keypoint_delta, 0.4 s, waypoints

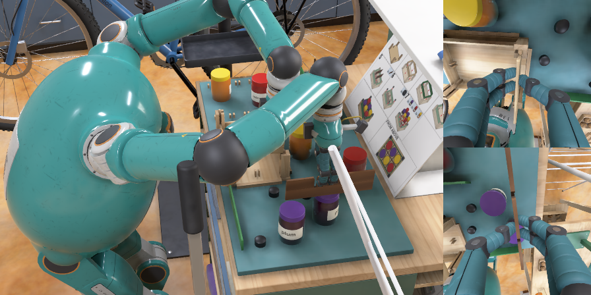R 184 877 1011, 2 99 -12, 14 -13 -98, 0, tips 0 -8 145, 12 7 147, -12 8 146. L 84 925 1198, -11 99 9, 12 10 -99, 0, tips 0 9 145, 12 -7 146, -12 -7 146. Base. Camera 1935, -2 62 79, 100 4 0

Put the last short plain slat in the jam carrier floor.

R500500500t500526484i500474485m500479489 L493506499514502501514502501t500473484i500522488m500520489 B500500500
